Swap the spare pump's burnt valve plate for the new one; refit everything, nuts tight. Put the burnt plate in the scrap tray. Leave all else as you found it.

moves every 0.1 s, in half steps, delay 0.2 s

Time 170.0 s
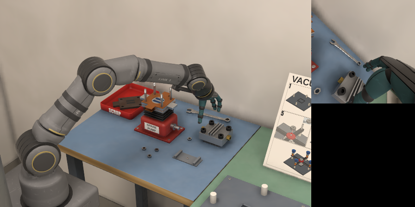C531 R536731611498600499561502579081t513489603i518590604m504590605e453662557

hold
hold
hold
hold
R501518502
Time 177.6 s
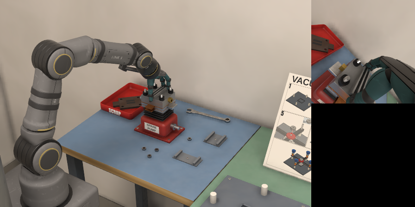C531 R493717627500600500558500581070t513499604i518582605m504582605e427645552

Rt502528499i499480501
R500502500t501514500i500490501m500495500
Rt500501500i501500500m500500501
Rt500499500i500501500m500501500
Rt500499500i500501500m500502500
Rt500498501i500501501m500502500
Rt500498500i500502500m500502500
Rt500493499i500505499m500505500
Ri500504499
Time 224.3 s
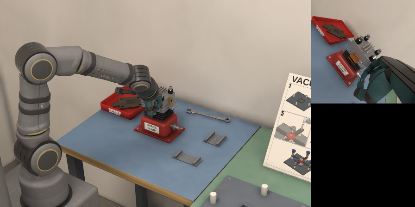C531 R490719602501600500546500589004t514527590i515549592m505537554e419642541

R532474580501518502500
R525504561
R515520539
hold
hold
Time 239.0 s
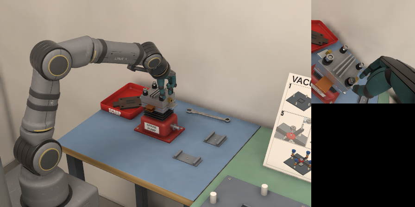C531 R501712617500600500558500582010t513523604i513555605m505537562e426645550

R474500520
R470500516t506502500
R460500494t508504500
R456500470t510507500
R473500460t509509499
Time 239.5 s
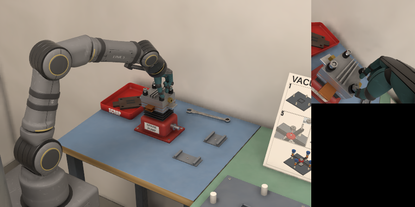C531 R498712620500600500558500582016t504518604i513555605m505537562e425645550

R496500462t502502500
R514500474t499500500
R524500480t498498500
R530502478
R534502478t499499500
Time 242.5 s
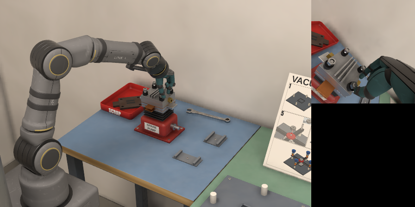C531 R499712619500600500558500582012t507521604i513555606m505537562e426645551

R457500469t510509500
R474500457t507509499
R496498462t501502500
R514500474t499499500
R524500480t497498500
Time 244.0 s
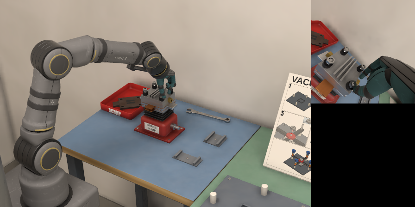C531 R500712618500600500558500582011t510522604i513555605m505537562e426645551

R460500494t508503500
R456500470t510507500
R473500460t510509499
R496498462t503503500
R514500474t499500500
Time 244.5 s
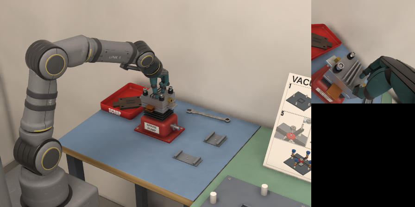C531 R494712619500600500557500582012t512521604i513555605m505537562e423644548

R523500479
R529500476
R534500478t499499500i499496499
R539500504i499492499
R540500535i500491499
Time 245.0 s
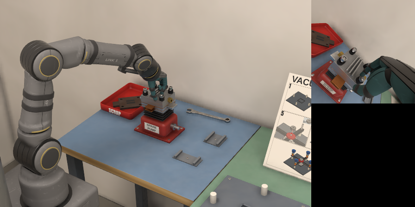C531 R494712614500600500557500582013t513524604i513562606m505537562e422643546

R527502545i500497500
R506502539i501500500
R487500525i500502500
R479498521
R474498520
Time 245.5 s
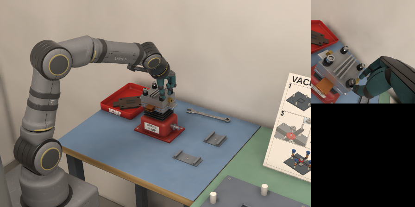C531 R500712618500600500558500582010t512523604i513554605m505537562e426645551

R471500518t506502500
R460500494
R454500470t512506500
R471498460t511509500
R496498462t503503500
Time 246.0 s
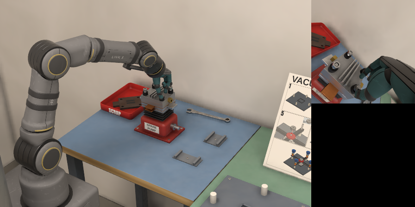C531 R496712620500600500557500582017t506517604i513555605m505537562e424644550

R514500474t499500500
R527500481t497498500
R543502487
R554502493i498498500
R549502496
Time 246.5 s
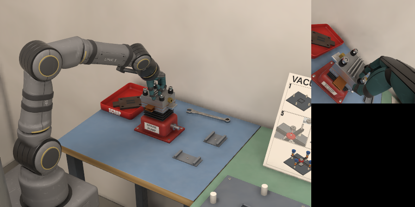C531 R492712615500600500557500582010t514524604i514557606m505537562e421643546

hold
Ri500499500
hold
hold
R501484502
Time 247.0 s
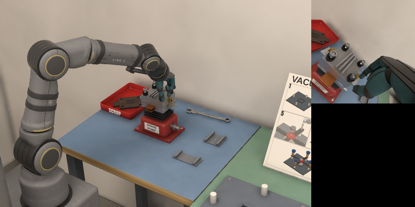C531 R500712614500600500558500582011t513523604i513555606m505537562e425644548

R502470505
R515460524
R530464543
R543482562
R545504565e541530561
R533524549
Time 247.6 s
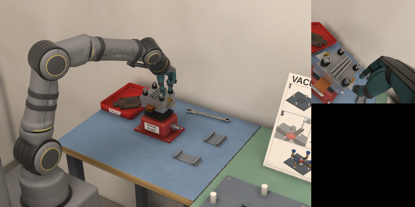C531 R501707617500600500558500582011t513523604i513555606m505537562e426645550

R519534529
R509528509
hold
hold
hold
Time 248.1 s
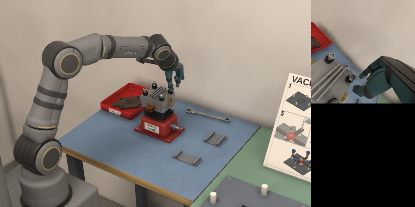C531 R507710625500600500558500582011t513523604i513555606m505537562e432649558

hold
R507500515
R510500526
R503500531
R493500527
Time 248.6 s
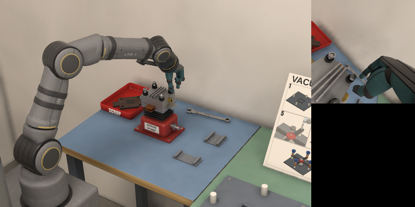C531 R508711626500600500558500582011t513523604i513555606m505537562e432649558

R483500521
R478498519
R474498520t503502500
R470498516t506503500
R460500494t508505500
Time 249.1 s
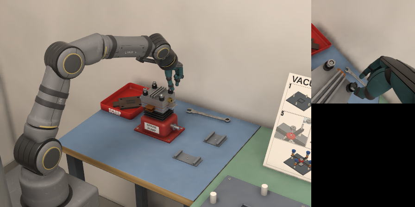C531 R507711630500600500558500582014t507520604i513555606m505537562e432650561

R454500470t510508500
R473500460t509510499
R495500460t502502500
R514500474t499499500
R523500479
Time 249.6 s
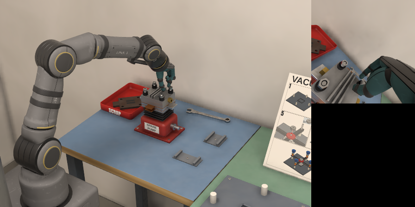C531 R500711627500600500558499582008t515525604i513555606m505537562e428647557

R530500478
R535500480t499499500i499497499
R543500503i499493498
R539500533i500492498
R525500546i500497499
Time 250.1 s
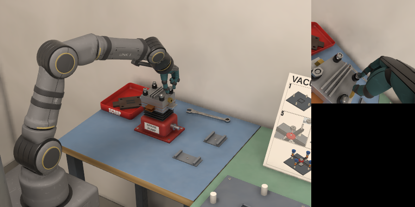C531 R504711624500600500557500582012t513523604i513559606m505537562e429647556

R506502539i500500501
R489500525
R478500519i500501500
R474500520
R470500516t506502500
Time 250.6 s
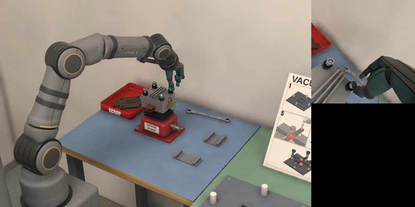C531 R507711630500600500558500582012t509522604i513555606m505537562e433651561

R460500494
R456500470t510507500
R473500460t508509499
R495498460t501502500
R514500474t499500500
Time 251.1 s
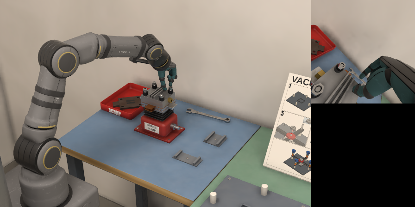C531 R501711629500600500557500582011t514523604i513555605m505537562e429648559

R523500479
R530500478t498499500
R535500480i499496500
R541500503i499492499
R540500535i500492499
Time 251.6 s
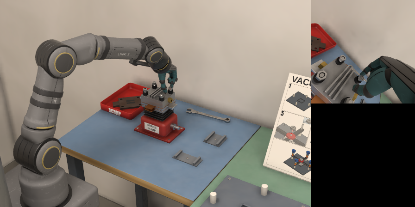C531 R503711625500600500557500582013t513524604i513562606m505537562e428647556

R525500546i500498500
R506502539
R487500525i500501500
R478498519i500501500
R474498520
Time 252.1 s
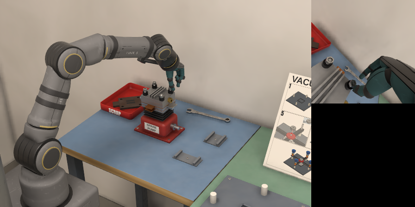C531 R508712629500600500558500582010t511523604i513555606m505537562e433650561

R470500516t506501500
R460500494t508503500
R454500470t509506500
R471500460t510509500
R495500460t503503500
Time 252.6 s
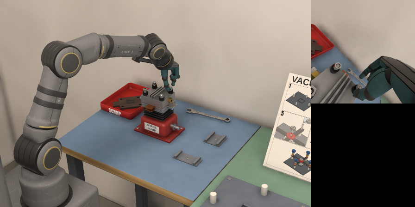C531 R503712631500600500557500582014t510519605i513555605m505537562e431650560

R514500474t499500500
R523500479
R530500478
R535500480i499497499
R541500503i499493498
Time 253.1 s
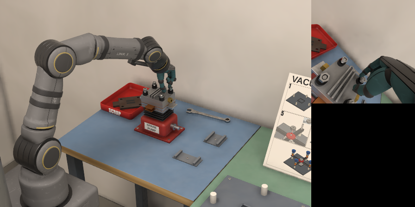C531 R501711626500600500557500582012t513524604i514560606m505537562e428647556

R540500535i500492498
R527502545i500497500
R508502538i500500501
R489500525
R478498519i500501500
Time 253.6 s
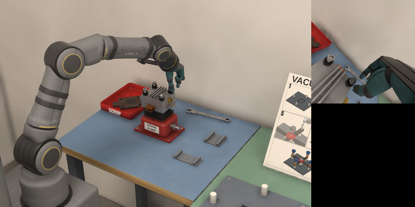C531 R508712628500600500557500582010t512523604i513554605m505537562e433650560

R473498519t503500500
R468498517
R460500494t507502500
R454500470t509505500
R471500460t510508500
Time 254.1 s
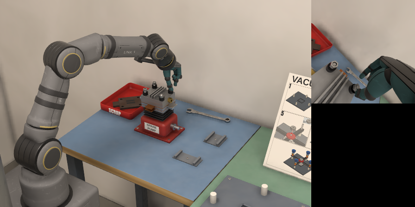C531 R505712631500600500558500582016t504517604i513555605m505537562e432650561

R495500460t503503500
R514500474t500501500
R523500479t498499500
R530500478
R533500476
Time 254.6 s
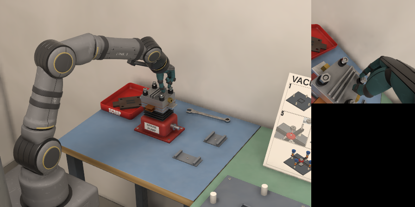C531 R500712626500600501557499582010t514524604i513557606m505537562e428647556

R534502489i499492499
R530500508i500492499
R523500516i500497499
Ri500501500
hold
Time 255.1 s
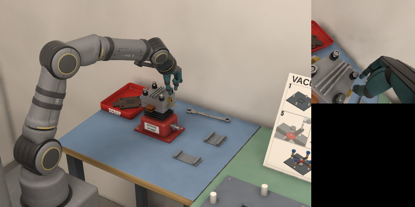C531 R506712624500600500557500582010t513523604i513554605m505537562e430648557

R503500501
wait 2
R507500515
R510500526
R503500531
R494500527
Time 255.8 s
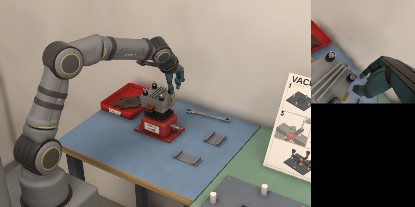C531 R508712625500600500558500582011t513523604i513556605m505537562e432649559

R483500521
R477498517
R473500519
R470500516t506501500
R460500494t508503500
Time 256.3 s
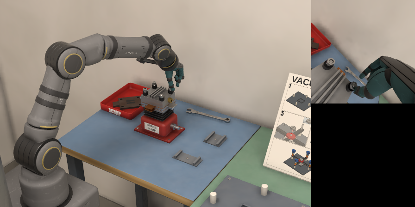C531 R507712630500600500558500582012t508522604i513556605m505537562e433650561

R454500470t509506500
R471500460t510509499
R496498462t503503500
R514500474t500500501
R523500479t498499500
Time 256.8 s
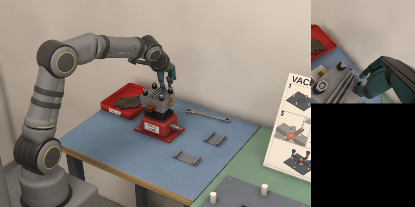C531 R500712628500600500558499582010t513523604i513556605m505537562e428647557

R530502478t498499500
R534502478i499497500
R541502503i499493499
R540500535i500492499e528526542
R527500545i500497499
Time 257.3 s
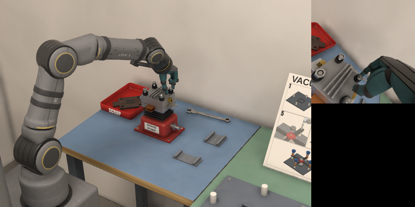C531 R504712624500600500557500582013t513524604i513561606m505537562e429647556

R506500539i500500499
R487500525i500501500
R478498519
R474500520
R470500516t506501500
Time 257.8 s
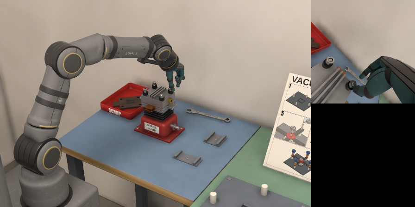C531 R508712629500600500558500582011t510523604i513555605m505537562e432651562

R460500494t508503500
R454500470t509506500
R471500460t509509499
R496500462t502502500
R514500474t499500500
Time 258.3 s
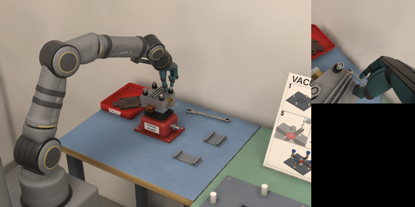C531 R502712630500600500557500582012t512521605i513555605m505537562e429648559

R523500479
R529500476
R534500478
R541502503i499492499
R540500535i500492498
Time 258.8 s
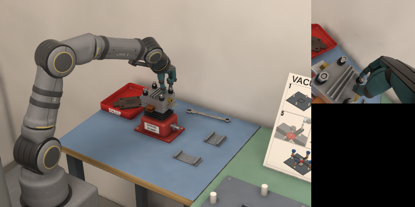C531 R502712625500600501557499582013t513524604i513562606m505537562e428647556

R525502546i500497499
R506502539i500501500
R487500525
R479498521
R474498520
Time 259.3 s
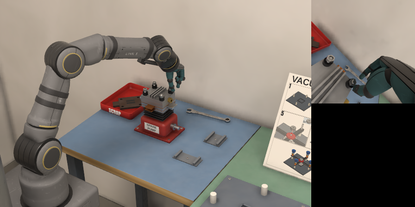C531 R508712629500600500558500582010t512523604i513554605m505537562e433651561

R470500516t506501500
R460500494t508503500
R454500470t509506500
R471500460t510509499
R495498460t503503500
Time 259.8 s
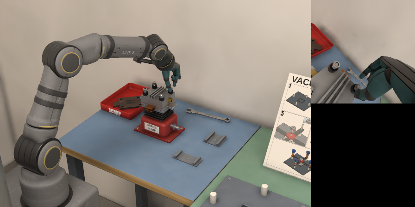C531 R504712631500600500557500582017t507517605i513555605m505537562e430650561

R514498472t500499500
R523500479
R530500478
R535500480i499495499
R539502504t499500500i499491499
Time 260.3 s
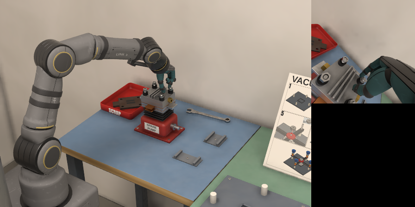C531 R501712626500600501557500582012t514523604i514559606m505537562e428647556

R540500535i500491498
R525500546i500497499
R508500538i500501500
R489500525
R478500519
